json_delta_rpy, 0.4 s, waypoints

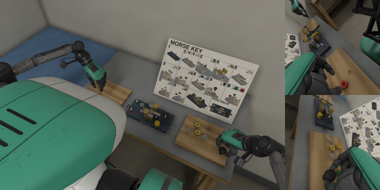R 419 -354 86, 0 -1 -100, 56 83 0, 14, tips 15 27 124, 16 67 125, 7 45 63, -10 43 56, -22 42 51. L 476 287 79, 0 0 -100, 18 98 0, 17, tips 16 -25 125, 15 -69 125, 7 -44 74, -10 -40 66, -21 -39 59. Base. Camera -45 -220 849, 58 28 -77, 44 -90 1

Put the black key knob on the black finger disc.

{"right": {"position": {"x": 18.0, "y": 53.6, "z": 30.0}, "rotation": {"roll": 0.3, "pitch": 0.3, "yaw": -0.9}, "grip": 0.00, "thumb": {"thumb_x": 0.7, "thumb_y": 13.1, "thumb_z": -3.5}, "index": {"index_x": 1.5, "index_y": -12.7, "index_z": -3.3}, "middle": {"middle_x": 0.0, "middle_y": 0.0, "middle_z": -0.1}, "ring": {"ring_x": -0.4, "ring_y": 0.6, "ring_z": -0.3}, "little": {"little_x": 0.6, "little_y": -0.7, "little_z": 0.1}}, "left": {"position": {"x": -0.9, "y": -0.5, "z": 1.0}, "thumb": {"thumb_x": 0.2, "thumb_y": -0.7, "thumb_z": 0.0}, "index": {"index_x": -0.3, "index_y": 1.4, "index_z": -0.1}, "middle": {"middle_x": -0.3, "middle_y": -0.6, "middle_z": -1.0}, "ring": {"ring_x": 0.0, "ring_y": -1.0, "ring_z": -0.5}, "little": {"little_x": 0.1, "little_y": 0.0, "little_z": 0.1}}, "base": {"forward": 0.0, "left": 0.2, "turn_left": 0.0}}
